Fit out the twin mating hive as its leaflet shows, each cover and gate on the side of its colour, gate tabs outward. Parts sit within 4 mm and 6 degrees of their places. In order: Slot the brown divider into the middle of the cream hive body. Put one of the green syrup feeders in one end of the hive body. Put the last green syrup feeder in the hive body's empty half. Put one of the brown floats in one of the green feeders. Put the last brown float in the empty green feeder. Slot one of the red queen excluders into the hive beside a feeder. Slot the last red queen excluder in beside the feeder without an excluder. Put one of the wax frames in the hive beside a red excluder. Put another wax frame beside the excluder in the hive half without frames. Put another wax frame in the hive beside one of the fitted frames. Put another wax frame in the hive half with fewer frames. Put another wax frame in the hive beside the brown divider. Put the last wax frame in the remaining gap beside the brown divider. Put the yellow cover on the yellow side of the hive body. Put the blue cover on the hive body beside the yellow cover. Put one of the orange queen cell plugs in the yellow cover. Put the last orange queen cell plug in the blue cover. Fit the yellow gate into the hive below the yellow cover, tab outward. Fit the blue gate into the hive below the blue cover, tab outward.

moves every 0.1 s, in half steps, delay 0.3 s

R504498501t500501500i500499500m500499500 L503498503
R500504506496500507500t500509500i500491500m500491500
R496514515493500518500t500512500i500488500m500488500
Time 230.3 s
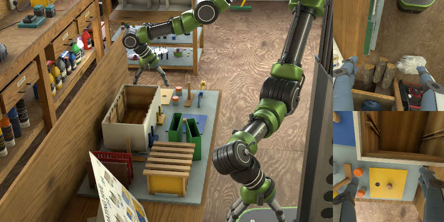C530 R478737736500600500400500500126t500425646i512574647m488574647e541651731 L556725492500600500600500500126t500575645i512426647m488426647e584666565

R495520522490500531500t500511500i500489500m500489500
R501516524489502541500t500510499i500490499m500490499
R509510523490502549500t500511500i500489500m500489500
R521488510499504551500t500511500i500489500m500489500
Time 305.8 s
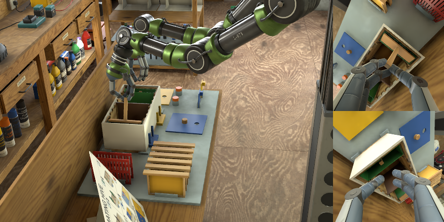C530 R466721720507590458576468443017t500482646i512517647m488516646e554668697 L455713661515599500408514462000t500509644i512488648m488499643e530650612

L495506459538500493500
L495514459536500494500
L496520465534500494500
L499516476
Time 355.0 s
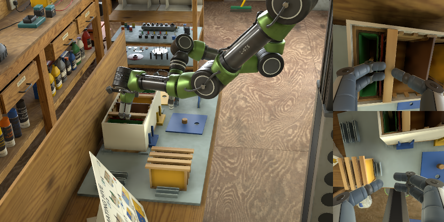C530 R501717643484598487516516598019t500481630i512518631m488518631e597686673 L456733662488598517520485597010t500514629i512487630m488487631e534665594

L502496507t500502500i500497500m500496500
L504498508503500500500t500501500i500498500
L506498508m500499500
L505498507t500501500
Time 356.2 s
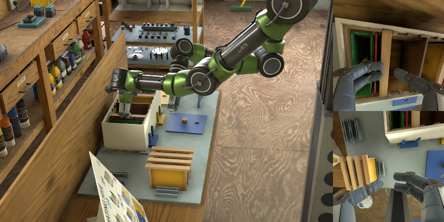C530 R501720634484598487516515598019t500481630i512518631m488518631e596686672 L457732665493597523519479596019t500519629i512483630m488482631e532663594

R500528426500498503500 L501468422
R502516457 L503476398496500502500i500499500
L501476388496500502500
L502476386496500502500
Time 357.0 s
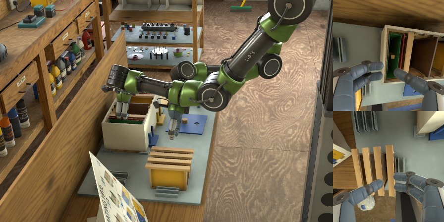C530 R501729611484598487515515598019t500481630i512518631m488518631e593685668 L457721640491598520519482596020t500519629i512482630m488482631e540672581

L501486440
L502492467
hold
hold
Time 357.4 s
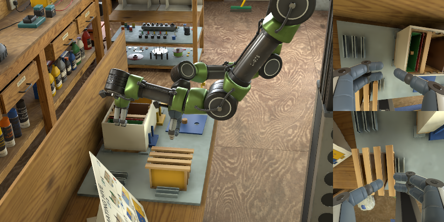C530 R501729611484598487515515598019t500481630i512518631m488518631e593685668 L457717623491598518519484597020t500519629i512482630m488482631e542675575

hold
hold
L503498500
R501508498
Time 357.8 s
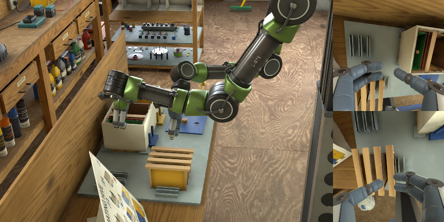C530 R501729611484598487515515598019t500481630i512518631m488518631e593685668 L457717620491598518519484597020t500519629i512482630m488482631e542675574

R503524500498500499500
R502542501
R502558501
R502560501
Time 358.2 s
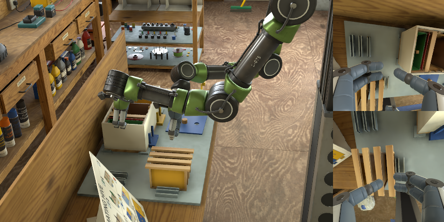C530 R501731611484598487515515598019t500481630i512518631m488518631e592685668 L457717620491598518519484597020t500519629i512482630m488482631e542675574

R502550501
R502532501
hold
R503504500
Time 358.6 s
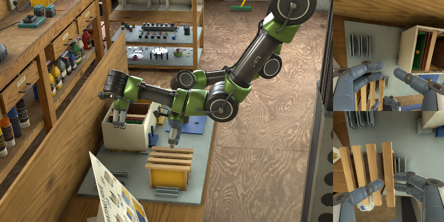C530 R501741611484598487515516598019t500481630i512518631m488518631e592685668 L457717620491598518519484597020t500519629i512482630m488482631e542675574

hold
hold
hold
Rt500504500i500496500m500496500
R504500501t500505500i500495500m500495500
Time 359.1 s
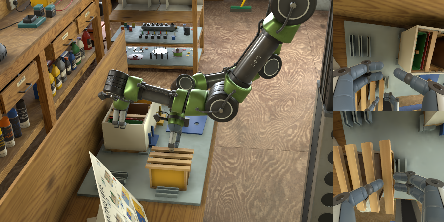C530 R501743611484598487515516598019t500481630i512518631m488518631e592685668 L457717620491598518519484597020t500519629i512482630m488482631e542675574

Rt500505500i500495500m500495500
R504500501500502500500t500501499i500499499m500499499
Rt500503497i500498498m500498498
L504500498
Rt500504498i500497499m500497498 L517504486
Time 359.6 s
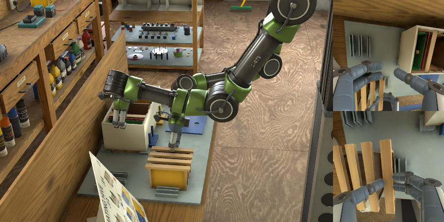C530 R501743611484598487515516598014t500484630i512515631m488515631e593685668 L457717620491598518519484597020t500519629i512482630m488482631e542675574

R502498501m500497499 L536508470
R503484500t500503500 L558516450
R503466500i500497499m500497499 L575522433
R501438498t500504498 L587526422500500503500
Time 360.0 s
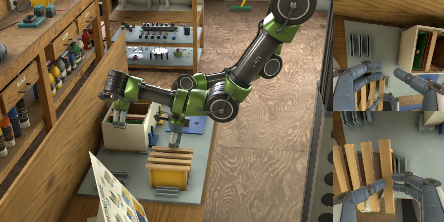C530 R501743611484598487516516597011t500486628i512514630m488514630e593685668 L458717618491598518519484597020t500519629i512482630m488482631e545676573

R503418500t500505497i500496498m500497499 L592528416
R502396501t500506497m500496499 L595528416
R500382506 L595530416
R494378519t500507496i500495498 L593528419
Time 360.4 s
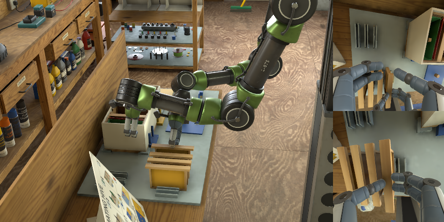C530 R501736611484598487516516597011t500486629i512513630m488513630e593685668 L471721607490598518519484597020t500519629i512482630m488482631e561683568

R486384538m500495498 L586526423
R477408567500500503500t500508495i500494497m500494497 L569522438
R466434592 L552516455
R460462613500500503500 L532508475
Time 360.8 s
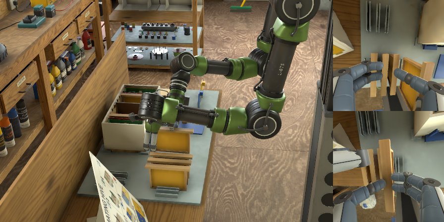C530 R500716613484598487516516597010t500486629i512513630m488514630e590685668 L487727591489598518519484597020t500519629i512482630m488482631e578686564

R456478620499500502500
R455488622
R455492622500500503500
R457492621500500503500
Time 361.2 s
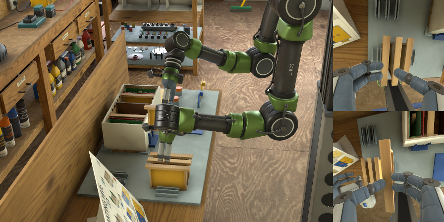C530 R494705629482597486515517597010t500486629i512513630m488513630e585684670 L496729584490598518519484597020t500519629i512482630m488482631e584686564

R457490621500500503500
R457490621500500503500
R456490620499500504500
R456490620
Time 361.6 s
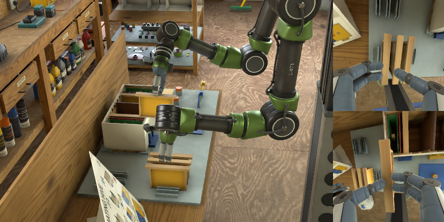C530 R485703650481597485515518597010t500486629i512513630m488513630e579682675 L496729584490598518519484597020t500519629i512482630m488482631e584686564

R456490620502500504500
R456490620502500504500
R457492621
R459498617500500503500
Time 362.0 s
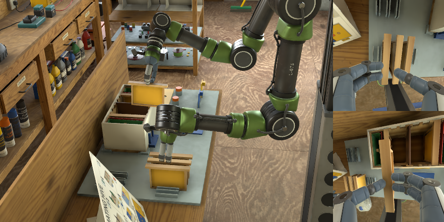C530 R477702672479596484514519597010t500486629i512513630m488513630e570679682 L496729584490598518519485597020t500519629i512482630m488482631e584686564

R462504607
R474520575500500503500
R487532544 L501500498
R497528516
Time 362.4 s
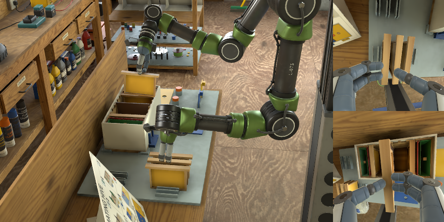C530 R468701693477596484514519597010t500486629i512513630m488513630e561673691 L496729584490598518519485597020t500519629i512482630m488482631e584686564

hold
hold
hold
hold
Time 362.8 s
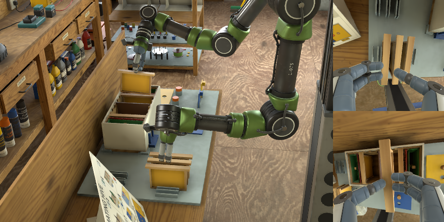C530 R465706701477596484514520597010t500486629i512513630m488513630e559672693 L496729584490598518519485597020t500519629i512482630m488482631e584686564

R500502494506502500500t500509494m500495498 L501516498500498503500
R499506492510502498500 L501534498
R499516492510502498500 L501554498
R501526496 L501560498
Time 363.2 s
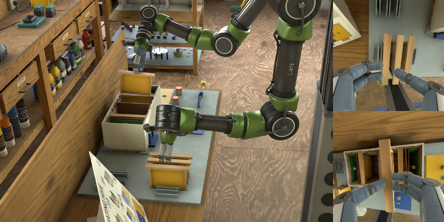C530 R465706701476596484514519597010t500486629i512513630m488513630e559672693 L496730584490598518519485597020t500519629i512482630m488482631e584686564

R503544497 L503556497
R500558500 L501542498
R494566500501500498500 L501522498
R489566504500500497500 L503508500
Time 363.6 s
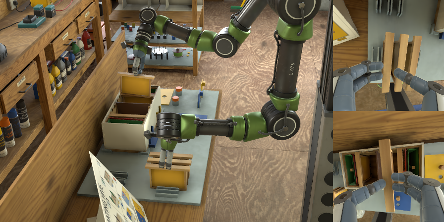C530 R465710700477597489515514598010t500486628i512514630m488514631e560673692 L496739584489598518519485597020t500519629i512482630m488482631e585686564

R490562502
R496558502
R500550500
R503540500
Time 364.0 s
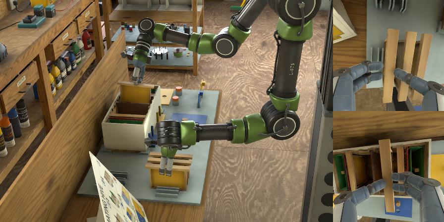C530 R463722700479597489515514598010t500486628i512514630m488514631e558672692 L496743584489598518519485597020t500519629i512482630m488482631e585686564

R506524500
R508514499501500498500
R507506498500500497500
R505506497500500494500
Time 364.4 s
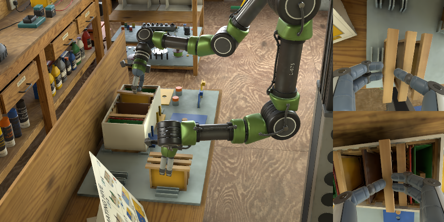C530 R463731701479597489515514598010t500486628i512514630m488514631e558671692 L496743583488598518519485597020t500519629i512482630m488482631e585686564

R501504498498500493500
R501504498498500493500
hold
R501498498500500497500
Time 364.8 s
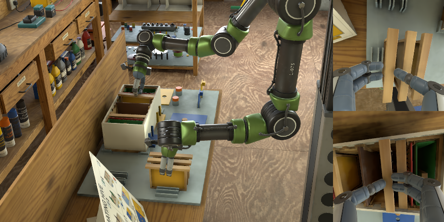C530 R464732700481598489515514598010t500486628i512514631m488514631e557671693 L496743584489598518519485597020t500519629i512482630m488482631e585686564

hold
hold
hold
R503498500t500504498i500497499m500497499 L501500498503502500500t500496500i500505500m500505499
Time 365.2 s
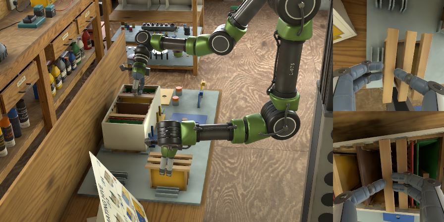C530 R464733700484598488516514598010t500486628i512514631m488514631e555670693 L496743584489598518519485597020t500519629i512482630m488482631e585686564

Rt500499500i500499500m500499500 Lm500505499
R500498500493500499500t500498500i500502500m500502500 Lt500496500i500505500m500505500
R498498499487498500500t500497500i500503500m500503500 Lt500500501i500500501m500500501
R498498496487498500500t500497500i500504500m500504500 Lt500497498i500501499m500502499
R499498492t500497500i500503500 L500500500i500502498
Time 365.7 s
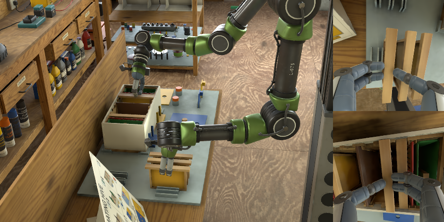C530 R464733700484598488516514598011t500486629i512513631m488514631e555669693 L496743583489598519520484597014t500516629i512485631m488485630e585686564

R501500490t500498501 Lt500496498i500503498m500503498
R499498489 L501498498
R501498490 L501484498
R501498490 L501464498t500497499i500503499m500503499
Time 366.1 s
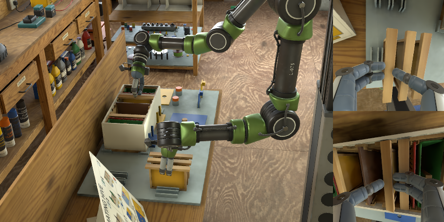C530 R463733700485597482515520597018t500482629i512517631m488517631e553668695 L496743584489598519520483597012t500515628i512486630m488486630e585686564

R502494494 L501436498t500496498
R503490500 L503414500t500495498m500503499
R503482503 L500394506t500495497i500504499m500504499
R503474503 L497384516t500494496m500504498
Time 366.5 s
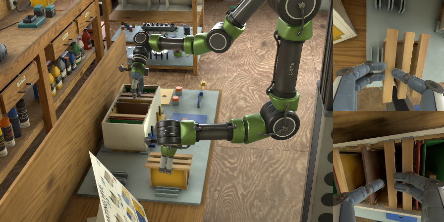C530 R463733698485597482515520597019t500481629i512518631m488518631e553668694 L496739583489598519519484597011t500514628i512487630m488487630e585686564

R504468498 L484396544t500493496i500505498m500505498
R508466494 L471416575i500506497
R524470478 L461444601499500502500t500492496m500506497
R539474463502500501500 L455462614
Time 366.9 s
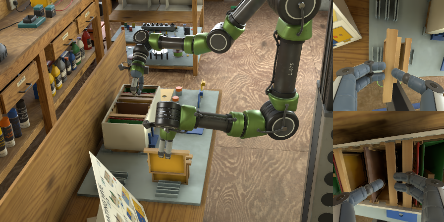C530 R463730698485597482515520597019t500481629i512518631m488518631e554668694 L495721585488598519519484597010t500514628i512487630m488487630e582686564

R555480447 L455474622499500504500
R564482437503500500500 L455476622
R568484432 L455476622502500504500
R568484432503500500500 L453476620502500504500
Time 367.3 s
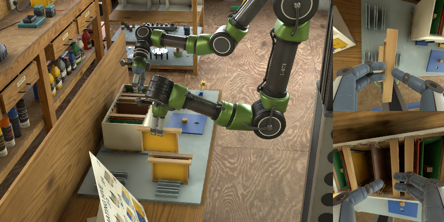C530 R467725694485597482515520597019t500481629i512518631m488518631e561674690 L488711603488598517519485597010t500514629i512487630m488487630e572685567

R568484432 L453478620500500506500
R568484432 L453478620
R568484432503500500500 L453478620499500504500
R568484432 L453476620
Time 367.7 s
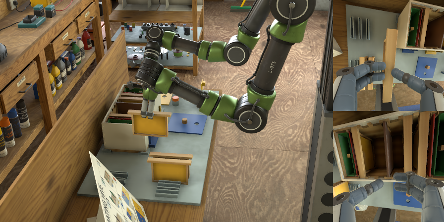C530 R479722683484598484515518597019t500481629i512518631m488518631e574681683 L479707624486598517520486597010t500514629i512487630m488487630e560682574

R567484433 L453478620500500506500
R567486433500500500500 L452478619500500506500
R560486438 L454484616
R555488444503500500500 L456492607499500504500
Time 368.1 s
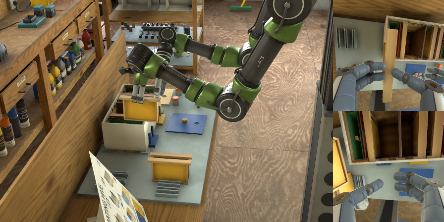C530 R491719671484598486515516597019t500481629i512518631m488518631e587684677 L470703646485598516520487597010t500514629i512487630m488487630e548676585

R543490458 L469512576
R532492469 L482530543
R518494481 L493530515
R509496489 Lt500492495m500505498
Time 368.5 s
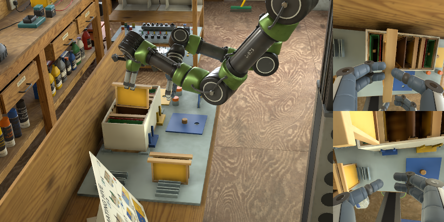C530 R501717660484598487515515598019t500481629i512518631m488518631e597686674 L462701666483597515520488597010t500514629i512487630m488487630e538667596

hold
L501500496502500501500
hold
L503502497502500501500
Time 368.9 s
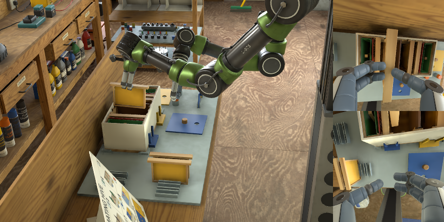C530 R504716658484598488515515598019t500481629i512518631m488518631e599686674 L460705670482597515520489597010t500514629i512487630m488486630e538666597

L500518497504500501500
L498538496509500502500
L498556496
L500566497
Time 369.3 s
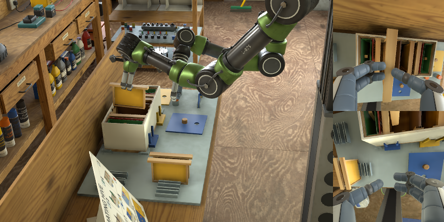C530 R504716658484598487515515598019t500481629i512518631m488518631e599686674 L460706670481597516521488597010t500514629i512487630m488486630e538666597

L494566500501500498500
L489566501500500497500
L489560501
L494558500
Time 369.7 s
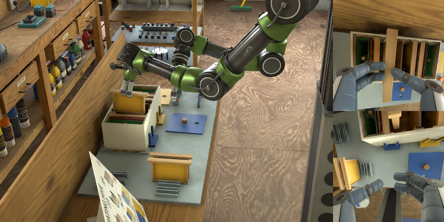C530 R504716657484598487515515598019t500481629i512518631m488518631e599686674 L459716670481596519521485597010t500514629i512487630m488486630e539667595

L500550500
L501538498
L505524497500500500500
L508514496
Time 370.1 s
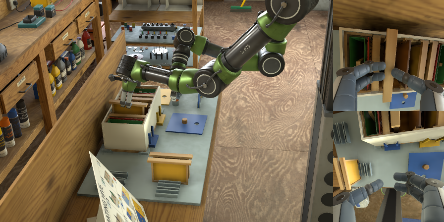C530 R504716658484598487515515598019t500481629i512518631m488518631e599686674 L457727670483597519520485597010t500514629i512487630m488486630e536665597

L508508496500500497500
L507506498500500494500
L501504498499500492500
L498504499
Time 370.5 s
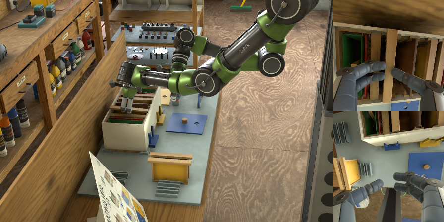C530 R504716657484598487515515598019t500481629i512518631m488518631e599686674 L458732670483597519520485597010t500514629i512486630m488486630e536664597

L498502499498500496500
hold
hold
hold
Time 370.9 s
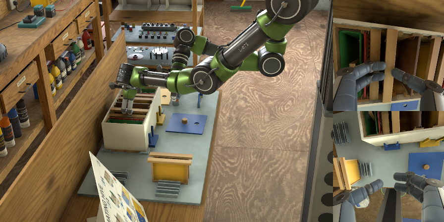C530 R504716657484598487515515598019t500481629i512518631m488518631e599686674 L458733670487597519520484597010t500514629i512487630m488486630e533662598

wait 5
Lt500496497i500503498m500502499
L503500497501500498500t500499500i500501500m500501500
L503498497507500495500t500502500i500498500m500498500
L503496500511502491500t500503500i500497500m500497500
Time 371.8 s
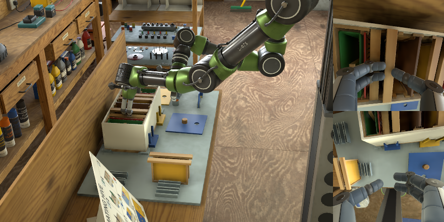C530 R504716658484598487515515598019t500481629i512518631m488518631e599686674 L458733670487598518520485597010t500514629i512487630m488486630e533662598

L503494503509502492500t500504500i500496500m500496500
L502496507i500497500
L505498507501500498500
L505498510
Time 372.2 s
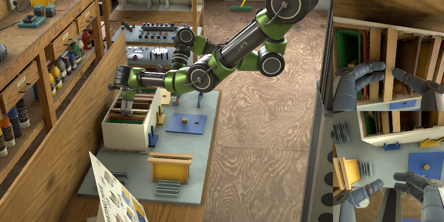C530 R504716657484598487515515598019t500481629i512518631m488518631e599686674 L458733670491597522519480596016t500517629i512484630m488484630e531660598

L506498508
R501500496 L505496507
R499504476 L503494503
R496510452 L501490498
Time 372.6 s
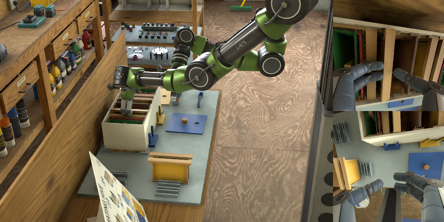C530 R504716657484598487515515598019t500481629i512518631m488518631e599686674 L458733672492597523519479596019t500519629i512483630m488482630e531659599

R495516420 L501482496
R491522396 L502472491
R491526377499500502500 L503462484
R491528372 L502458470
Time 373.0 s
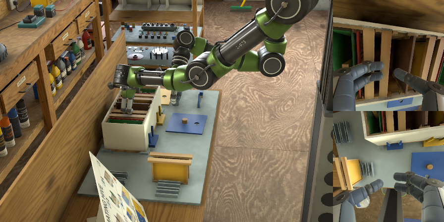C530 R503718651485598488515515598019t500481629i512518631m488518631e599686674 L458732673492597523519479596019t500519629i512483630m488482630e531660599

R491528369 L501462438499500502500
R488526369 L499470405497500500500
R488528372 L497476380496500502500
R488524377 L496478371
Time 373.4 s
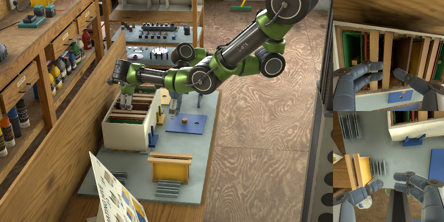C530 R501723629484598488515515598019t500481629i512518631m488518631e596686671 L458725668492597523519479596019t500519629i512483630m488482630e534664595

R493520400 L498478370496500502500
R495514425 L498478370
R498508459 L498476372494500500500
R501504483 L499478381
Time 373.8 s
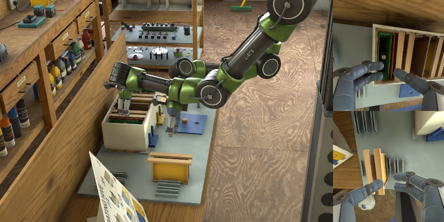C530 R499728607484598488515515598019t500481629i512518631m488518631e590685666 L457721646491597521520481596019t500519629i512483630m488482630e539671584

L501482403496500502500
R502498501499500502500 L500488429
R502498501 L501492459497500500500
hold
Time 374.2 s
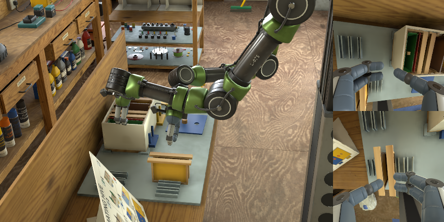C530 R499729602484598487515515598019t500481629i512518631m488518631e588684665 L457718625490598519519483597019t500519629i512483630m488482630e543675576

hold
hold
hold
hold
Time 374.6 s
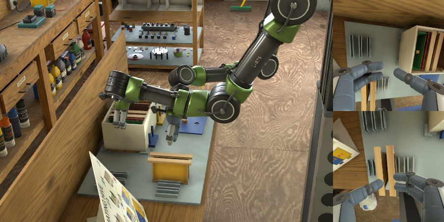C530 R499729602484598487515516598019t500481629i512518631m488518631e588684665 L457717619490598518520484597019t500519629i512483630m488482630e543675574

hold
L503498503
R502500501
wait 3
R503514503
